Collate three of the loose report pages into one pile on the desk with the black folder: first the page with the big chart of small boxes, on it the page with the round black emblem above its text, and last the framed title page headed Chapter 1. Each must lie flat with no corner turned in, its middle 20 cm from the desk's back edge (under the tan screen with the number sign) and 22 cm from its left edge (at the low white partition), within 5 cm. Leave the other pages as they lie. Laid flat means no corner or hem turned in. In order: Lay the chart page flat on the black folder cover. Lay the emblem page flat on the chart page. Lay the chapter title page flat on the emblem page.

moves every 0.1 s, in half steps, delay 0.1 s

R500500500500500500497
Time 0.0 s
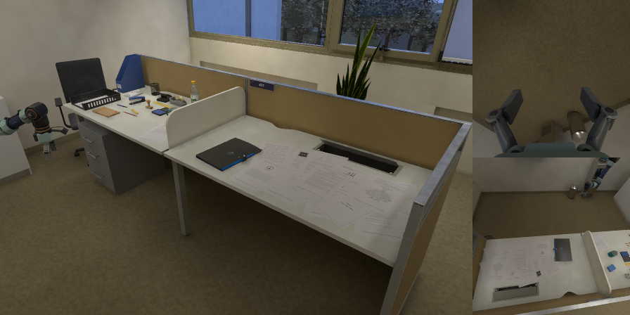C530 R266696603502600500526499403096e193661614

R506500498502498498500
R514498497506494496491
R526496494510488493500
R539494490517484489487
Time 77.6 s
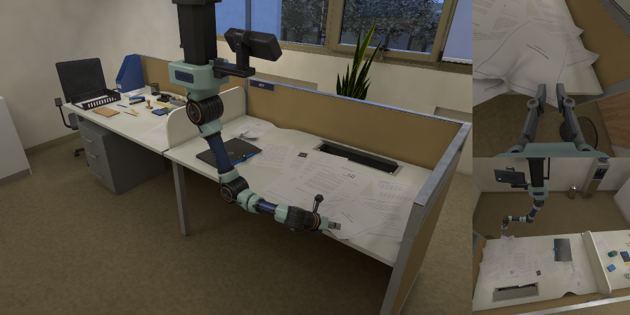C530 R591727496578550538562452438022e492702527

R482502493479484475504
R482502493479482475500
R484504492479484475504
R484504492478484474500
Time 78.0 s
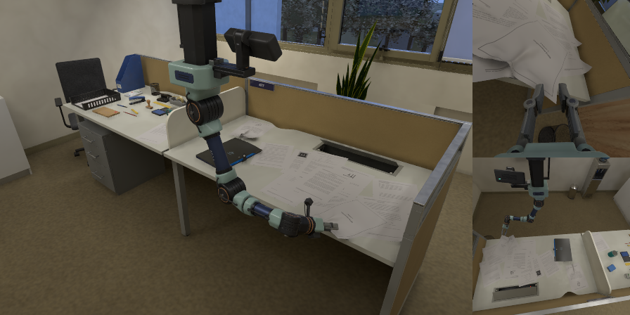C530 R588728494581542540558432454030e489703527

R482504493478484474504
R481502492476482475500
R481502492476482475504
R484502492478484476500
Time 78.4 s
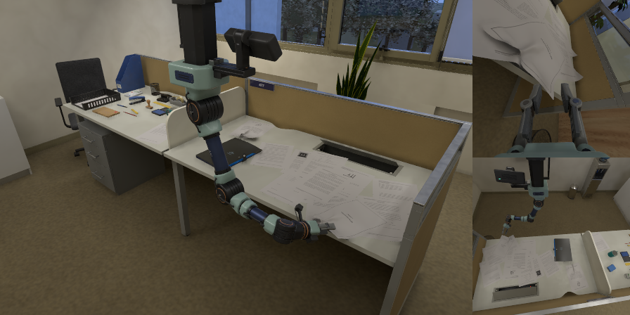C530 R584728492583534544548417474039e487703526

R484502492479484475504
R482502493478482474500
R482504493478482474504
R484508494478484476500
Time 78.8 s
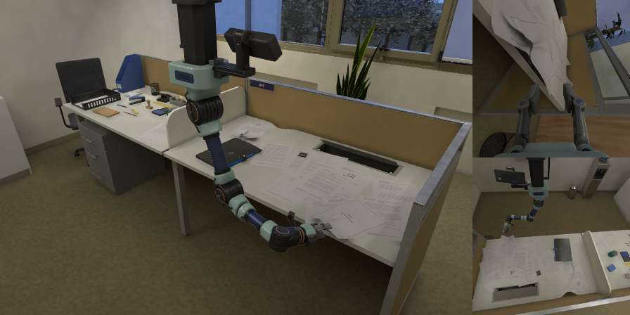C530 R580729491583527549534406493047e487702524

R485512493478484476503
R488522495480484478500
R493534499484486482500
R500540503489492488500
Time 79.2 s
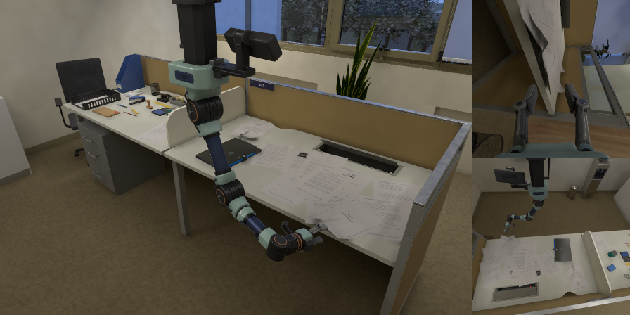C530 R578733490581521554519402509050e489700519

R506538505
R506522505
hold
hold
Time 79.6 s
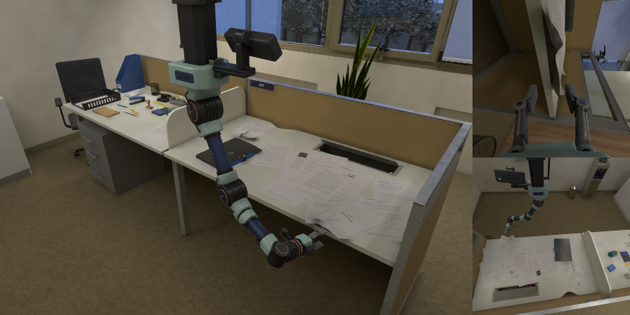C530 R578738491581521555517402512050e490698517

hold
R513498506496494507500
R528496513493486512500
R541492519488482514500
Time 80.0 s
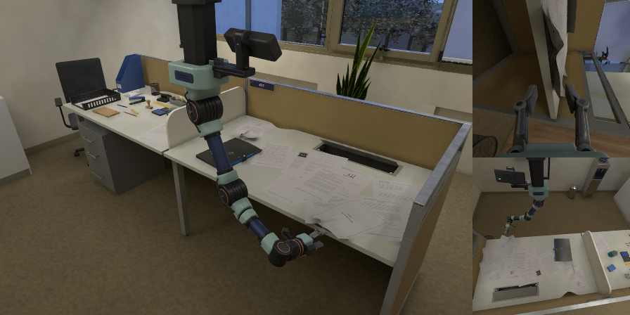C530 R581738492577525558520403515050e493697516

R543494523488484514500
R538498526492488509500
R537500528496494505500
R531502526
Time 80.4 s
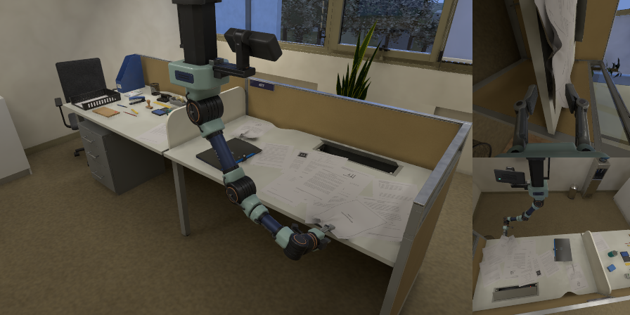C530 R590737497570534563525406522050e500693515

R525502523
R514502514
hold
hold
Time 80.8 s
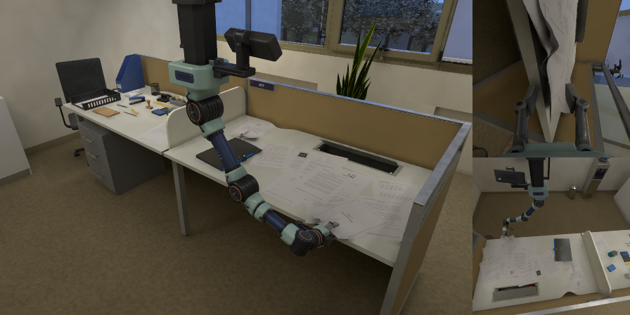C530 R593738501570534563525406523050e502693516

hold
R501500498500498500460
R500500500500498500460
R501498498500500500460
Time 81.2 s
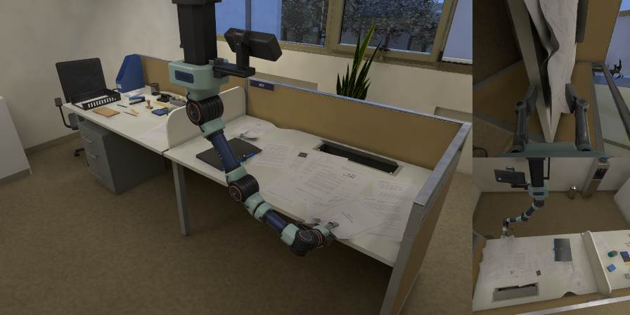C530 R593738500570534563525406523042e502692515

R499500502499500502460
R500500500500500500469
R500500500
hold
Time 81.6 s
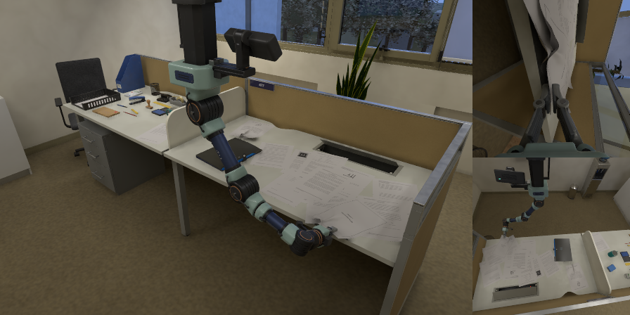C530 R593738500570534563525406523001e502693515

hold
R502492501
R503480503
R506466505
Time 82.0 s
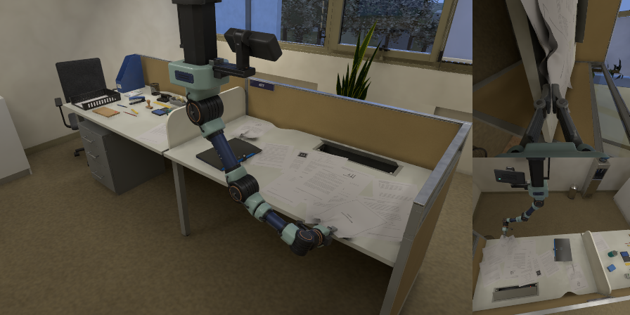C530 R593736501570534563525406523001e501693516

R508456506
R509452508
R508450509
R506452508
